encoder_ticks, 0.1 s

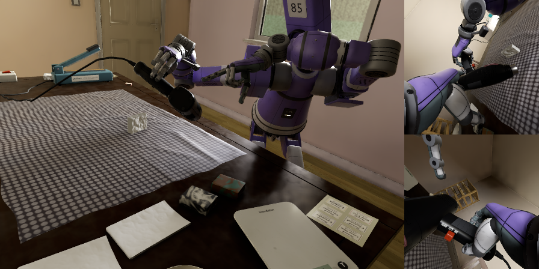R joints -14 65 85 125 65 -49 -3, 468 -507 241, 62 -40 -67, 78 24 58, 44, tips 15 17 125, 24 77 126, 7 76 124, -10 43 55. L joints 153 -5 -85 103 -122 59 -135, 423 -282 209, 49 -16 -86, -22 93 -30, 66, tips 19 -7 124, 26 -141 101, 5 -35 72, -9 -32 68. Torso joints 218. Camera 1246 -301 430, -91 -6 -41, -11 99 9
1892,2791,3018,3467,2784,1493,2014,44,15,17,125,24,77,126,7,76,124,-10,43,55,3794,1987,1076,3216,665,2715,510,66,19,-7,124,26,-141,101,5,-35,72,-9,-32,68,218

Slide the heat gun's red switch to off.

1898,2797,3006,3499,2789,1513,2019,29,22,60,108,22,58,121,6,59,121,-10,43,55,3786,1949,1063,3161,658,2685,484,67,19,-6,124,26,-143,97,5,-35,73,-10,-33,67,218
